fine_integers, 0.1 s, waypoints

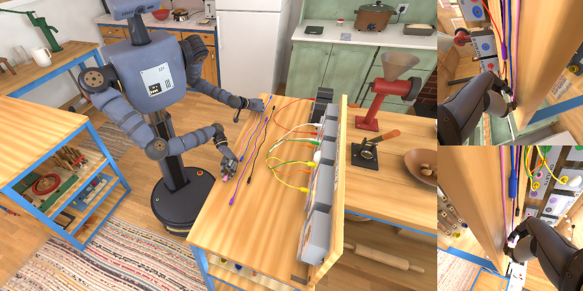R 463 68 871, 40 -72 -57, 88 48 0, 3, tips 15 36 124, 15 62 126, 7 45 66, -9 41 58, -21 41 53. L 192 553 872, -39 72 -57, -87 -48 -1, 3, tips 15 -34 124, 16 -60 126, 7 -44 65, -10 -41 58, -22 -40 52. Base. Camera 978 -298 1691, -59 39 -70, 61 79 -7
46348,6834,87097,11423,19309,-5899,269,1475,3551,12375,1524,6189,12563,674,4451,6644,-938,4057,5831,-2093,4073,5309,19242,55348,87217,-20913,12238,10891,329,1465,-3404,12412,1642,-6034,12615,663,-4432,6545,-985,-4067,5786,-2161,-4050,5233,0,0,0

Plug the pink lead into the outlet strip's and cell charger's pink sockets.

46301,6776,86946,11446,19383,-5909,0,1658,5094,11815,1819,4327,11881,677,4503,6308,-1049,4188,5614,-2113,4133,5102,19139,55266,86916,-21093,12397,10819,0,1652,-5069,11848,1830,-4089,11926,663,-4432,6245,-982,-4254,5561,-2137,-4074,5143,-10,0,-10
